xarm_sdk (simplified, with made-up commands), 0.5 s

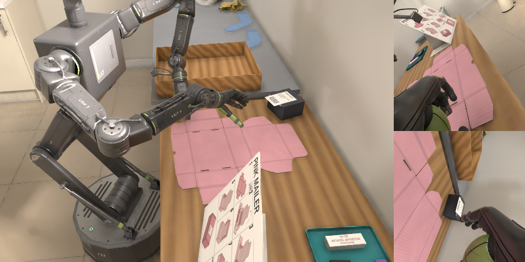R 610 0 947, 76 11 -64, -15 99 -1, 96, tips 15 -12 123, 21 106 124, 4 106 125, -13 107 122, -28 104 102. L 345 99 832, 6 -12 -99, -49 86 -14, 29, tips 16 -16 107, 16 -77 108, 6 -44 74, -10 -40 66, -21 -39 60. Base. Camera 746 -954 1639, -24 74 -62, 96 28 -3
right.set_servo_cartesian([609.9, 0.0, 947.0, -178.9, 49.8, -170.3])
right.set_gripper_position(850)
right.move_thumb(15.0, -12.1, 123.1)
right.move_index(21.1, 105.7, 124.2)
right.move_middle(4.0, 106.3, 125.3)
right.move_ring(-12.5, 106.7, 121.6)
right.move_little(-28.2, 104.4, 102.2)
left.set_servo_cartesian([345.2, 98.8, 832.0, -172.1, -0.3, -150.1])
left.set_gripper_position(257)
left.move_thumb(15.9, -16.5, 106.7)
left.move_index(16.2, -77.3, 107.6)
left.move_middle(6.4, -43.7, 74.2)
left.move_ring(-9.6, -40.5, 66.3)
left.move_little(-21.5, -39.1, 60.0)
base.move(0.0, 0.0, 0.0)

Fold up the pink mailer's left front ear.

right.set_servo_cartesian([548.3, -46.1, 858.3, -178.8, 15.5, -175.5])
right.move_thumb(14.9, -12.0, 123.1)
right.move_ring(-12.6, 106.7, 121.6)
left.set_servo_cartesian([344.7, 99.0, 832.1, -172.1, -0.3, -150.1])
left.move_thumb(15.8, -16.4, 106.6)
left.move_index(16.2, -77.7, 106.9)
left.move_middle(6.4, -43.7, 73.6)
left.move_ring(-9.6, -40.5, 66.4)
left.move_little(-21.1, -38.4, 59.5)
base.move(0.0, 0.1, 0.0)
